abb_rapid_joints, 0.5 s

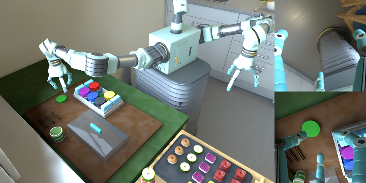R joints 153 70 30 85 36 110 -71, -192 -662 872, 0 1 -100, 64 77 1, 66, tips 0 -41 147, 35 20 146, -36 21 147. L joints 115 11 -89 88 -106 119 -51, 452 -11 946, 0 0 -100, 0 -100 0, 142, tips 0 82 147, 71 -41 147, -71 -41 147. Torso joints 163. Base. Camera 756 -896 1547, -60 48 -63, 64 77 -2
T_ROB_R: MoveAbsJ [152.7,70.0,29.9,85.1,36.1,110.3,-71.4], vmax, fine, tool0;
T_ROB_R: g_MoveTo 65.9;
T_ROB_R: Set_thumb [0.0,-41.1,146.8];
T_ROB_R: Set_index [35.4,20.0,146.2];
T_ROB_R: Set_middle [-35.5,20.7,146.6];
T_ROB_L: MoveAbsJ [114.7,10.9,-88.7,88.3,-106.0,118.7,-51.0], vmax, fine, tool0;
T_ROB_L: g_MoveTo 142.1;
T_ROB_L: Set_thumb [0.0,82.0,146.6];
T_ROB_L: Set_index [71.1,-41.0,146.5];
T_ROB_L: Set_middle [-71.1,-41.0,146.5];
Set_torso [162.6];
Set_base [0.0,0.0,0.0];

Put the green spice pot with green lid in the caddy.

T_ROB_R: MoveAbsJ [154.3,75.8,23.7,77.1,38.7,117.4,-68.5], vmax, fine, tool0;
T_ROB_R: g_MoveTo 67.1;
T_ROB_R: Set_thumb [0.0,-41.5,146.7];
T_ROB_R: Set_index [35.1,19.8,146.2];
T_ROB_R: Set_middle [-36.0,21.3,146.6];
T_ROB_L: MoveAbsJ [114.8,10.9,-88.8,88.3,-105.9,118.7,-51.1], vmax, fine, tool0;
Set_base [0.2,-0.1,0.0];
